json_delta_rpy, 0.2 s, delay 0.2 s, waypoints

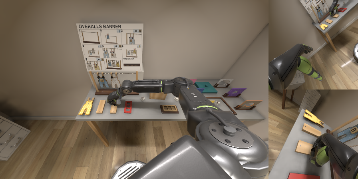R 512 -109 14, 0 0 -100, 70 72 0, 5, tips 17 31 107, 19 59 108, 6 43 74, -9 40 66, -21 39 60. L 328 483 239, 0 -1 -100, -81 58 -1, 96, tips 15 12 123, 21 -106 124, 4 -106 125, -13 -107 122, -28 -104 102. Base. Head -30 44. Camera 93 -39 562, 62 -36 -69, -49 -87 0

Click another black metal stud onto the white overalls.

{"right": {"position": {"x": 0.1, "y": 0.2, "z": 0.0}, "rotation": {"roll": 0.1, "pitch": 0.0, "yaw": -0.5}, "grip": 0.00, "thumb": {"thumb_x": 0.9, "thumb_y": 5.0, "thumb_z": -3.0}, "index": {"index_x": 0.7, "index_y": -4.4, "index_z": -2.9}, "middle": {"middle_x": 0.0, "middle_y": 0.0, "middle_z": -2.5}, "ring": {"ring_x": -0.5, "ring_y": 0.0, "ring_z": -2.5}, "little": {"little_x": 0.0, "little_y": 0.0, "little_z": -3.0}}, "left": {"position": {"x": -0.6, "y": -0.6, "z": 0.4}}, "base": {"forward": 0.2, "left": 0.0, "turn_left": 0.0}, "head": {"pan": 0.5, "tilt": -0.4}}
